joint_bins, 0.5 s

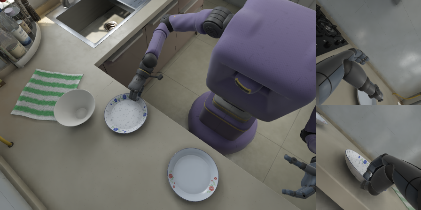R joints -3 61 8 122 31 -33 32, 539 -399 33, 52 6 -85, 85 11 52, 0, tips 18 20 105, 26 33 93, 7 33 93. L joints 17 19 17 140 55 -59 83, 504 239 217, 43 -90 5, -90 -42 9, 83, tips 17 11 104, 26 -92 107, 7 -92 107. Torso joints 214. Camera 791 -25 846, -33 -29 -90, -62 79 -3

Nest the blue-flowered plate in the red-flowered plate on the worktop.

161 142 117 153 133 93 147 0 128 128 128 128 128 128 128 128 128 128 128 128 128 128 128 128 255 128 128 128 128 128 128 128 128 128 128
